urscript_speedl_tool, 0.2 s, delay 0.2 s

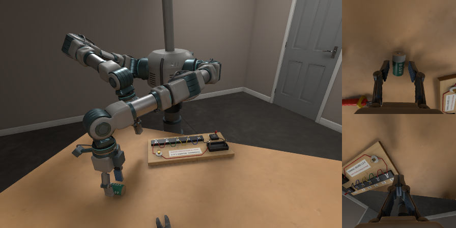R -146 377 621, 17 99 2, -93 15 33, 0. L -195 440 404, 0 100 0, 23 0 97, 48. Base. Camera 477, -2 44 90, 100 4 0

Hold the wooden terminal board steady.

speedl(in_tool([0.000, 0.000, 0.000, 0.00, 0.00, 0.00]), a=5) # right
rq_move(254) # right
speedl(in_tool([0.000, 0.000, 0.000, 0.00, 0.00, 0.00]), a=5) # left
rq_move(128) # left
set_base([0.000, 0.000, 0.00])
